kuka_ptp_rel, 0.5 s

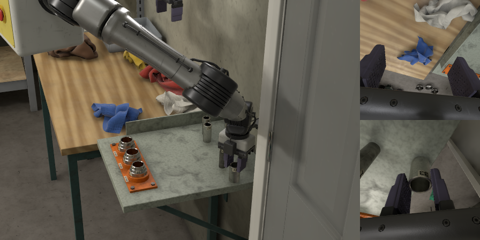R joints 50 49 -93 83 64 -55 20, 455 -336 62, 0 0 -100, 40 -92 0, 32. L joints 61 40 -63 92 68 -98 46, 562 240 329, 0 0 -100, 0 -100 0, 94. Torso joints 566. Camera -450 -1513 1057, 45 74 -50, 86 -51 1

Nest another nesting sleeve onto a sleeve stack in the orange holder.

R: PTP_REL {A1 1.37, A2 1.92, A3 0.74, A4 3.87, A5 0.08, A6 -2.47, A7 1.10}
R: GRIP(21.1)
L: PTP_REL {A1 0.01, A2 0.05, A3 0.01, A4 0.01, A5 0.01, A6 -0.02, A7 -0.04}
